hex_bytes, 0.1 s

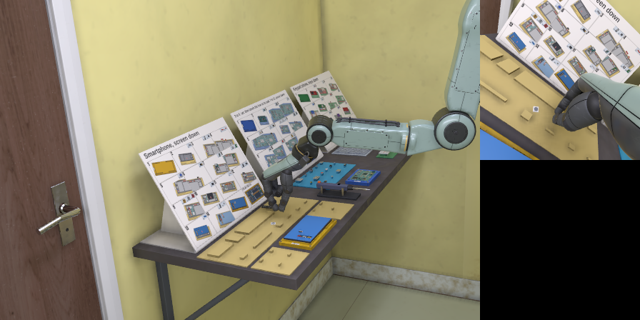R 62 608 1525, -3 100 2, -89 -3 46, 0, tips 20 49 149, 22 67 150, 8 52 90, -13 48 80. Base. Camera 649, -2 29 96, 100 9 0

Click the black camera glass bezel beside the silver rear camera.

7F08117F58007FF7F2FFF8017BF8017F7834802800800800800800800800800800
